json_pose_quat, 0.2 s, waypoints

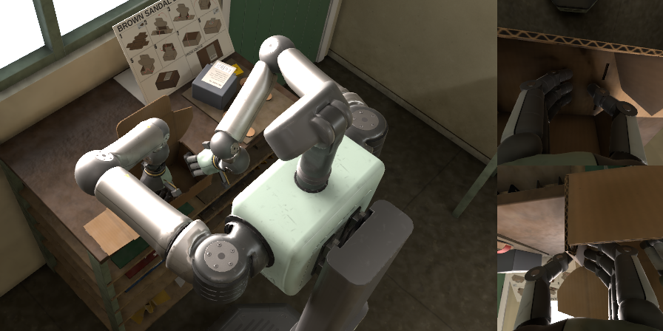R 499 -132 917, 70 -6 -72, 9 100 0, 13, tips 0 -17 144, 23 16 146, 0 14 145, -23 13 145. L 508 34 862, 0 5 -100, 2 100 5, 23, tips 0 21 145, 23 -20 147, 0 -20 147, -23 -20 147. Base. Camera -224 608 2348, 34 -47 -81, -74 -67 8
{"right": {"position": [0.499, -0.132, 0.917], "rotation": [0.377, 0.040, 0.925, -0.015], "gripper": 0.013, "thumb": [0.000, -0.017, 0.144], "index": [0.023, 0.016, 0.146], "middle": [0.000, 0.014, 0.145], "ring": [-0.023, 0.013, 0.145]}, "left": {"position": [0.508, 0.034, 0.862], "rotation": [0.002, 0.010, 1.000, 0.025], "gripper": 0.023, "thumb": [0.000, 0.021, 0.145], "index": [0.023, -0.020, 0.147], "middle": [0.000, -0.020, 0.147], "ring": [-0.023, -0.020, 0.147]}, "base": [0.000, 0.000, 0.000]}

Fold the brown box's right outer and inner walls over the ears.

{"right": {"position": [0.496, -0.129, 0.919], "rotation": [0.409, 0.039, 0.912, -0.017], "gripper": 0.012, "index": [0.023, 0.013, 0.146], "middle": [0.000, 0.013, 0.145], "ring": [-0.023, 0.013, 0.146]}, "left": {"position": [0.506, 0.037, 0.850], "rotation": [-0.001, 0.010, 0.999, 0.036], "gripper": 0.029, "index": [0.023, -0.026, 0.149], "middle": [0.000, -0.026, 0.150], "ring": [-0.023, -0.025, 0.149]}}
